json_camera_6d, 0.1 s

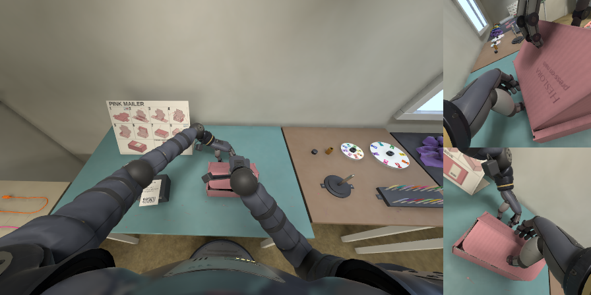R 48 105 614, 1 53 85, 3 -85 53, 54, tips 14 10 125, 21 79 126, 4 80 126, -12 80 122, -27 82 109. L 23 73 762, 18 80 58, -98 13 12, 26, tips 15 -26 124, 21 -67 125, 4 -67 125, -12 -68 121, -28 -70 109. Base. Head 2 52. Camera 1509, 0 -62 -79
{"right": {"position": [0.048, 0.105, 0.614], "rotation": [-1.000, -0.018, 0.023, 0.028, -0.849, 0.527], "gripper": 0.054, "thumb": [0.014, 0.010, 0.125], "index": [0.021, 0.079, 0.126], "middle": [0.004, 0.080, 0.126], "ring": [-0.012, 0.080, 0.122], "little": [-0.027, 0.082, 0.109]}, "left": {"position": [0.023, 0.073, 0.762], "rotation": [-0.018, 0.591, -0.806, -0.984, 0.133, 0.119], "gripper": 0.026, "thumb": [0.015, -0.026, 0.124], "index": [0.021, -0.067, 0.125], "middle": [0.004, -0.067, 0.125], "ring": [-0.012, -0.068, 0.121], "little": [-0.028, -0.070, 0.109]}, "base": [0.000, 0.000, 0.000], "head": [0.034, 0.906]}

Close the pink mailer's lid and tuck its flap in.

{"right": {"position": [0.048, 0.116, 0.632], "rotation": [-1.000, -0.021, 0.021, 0.028, -0.900, 0.436], "gripper": 0.039, "thumb": [0.015, 0.017, 0.124], "index": [0.021, 0.079, 0.126], "middle": [0.003, 0.079, 0.125], "ring": [-0.012, 0.080, 0.122], "little": [-0.028, 0.082, 0.109]}, "left": {"position": [0.024, 0.073, 0.763], "rotation": [-0.019, 0.590, -0.807, -0.984, 0.132, 0.120], "gripper": 0.026, "thumb": [0.015, -0.026, 0.124], "index": [0.021, -0.068, 0.126], "middle": [0.004, -0.067, 0.125], "ring": [-0.012, -0.068, 0.121], "little": [-0.028, -0.070, 0.109]}, "base": [0.000, 0.000, 0.000], "head": [0.032, 0.906]}
